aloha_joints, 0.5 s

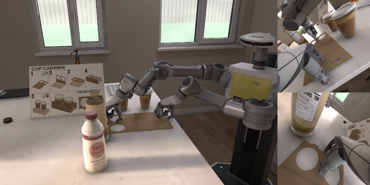R joints 84 52 -77 71 67 -71 70, 841 -324 7, -5 8 -100, 88 -46 -8, 19, tips 16 28 122, 17 80 125, 6 47 81, -11 43 71. L joints 88 20 -75 105 47 -76 81, 593 -201 8, 7 -8 -99, -88 46 -10, 22, tips 15 -22 123, 17 -74 123, 7 -47 80, -11 -44 71. Torso joints 585. Base. Camera 1289 545 540, -54 -76 -35, -81 58 -1
[1.541, 0.342, -1.310, 1.828, 0.813, -1.335, 1.411, 0.21, 0.015, -0.022, 0.123, 0.017, -0.074, 0.123, 0.007, -0.047, 0.080, -0.011, -0.044, 0.071, 1.462, 0.904, -1.352, 1.241, 1.162, -1.245, 1.227, 0.19, 0.016, 0.028, 0.122, 0.017, 0.080, 0.125, 0.006, 0.047, 0.081, -0.011, 0.043, 0.071, 0.585, 0.000, 0.000, 0.000]

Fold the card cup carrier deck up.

[1.549, 0.344, -1.301, 1.827, 0.819, -1.339, 1.408, 0.07, 0.018, -0.037, 0.120, 0.017, -0.074, 0.123, 0.007, -0.047, 0.080, -0.011, -0.044, 0.071, 1.449, 0.959, -1.367, 1.390, 1.025, -1.240, 1.353, 0.05, 0.016, 0.028, 0.122, 0.019, 0.061, 0.121, 0.007, 0.047, 0.080, -0.010, 0.043, 0.071, 0.584, 0.000, 0.000, -0.001]
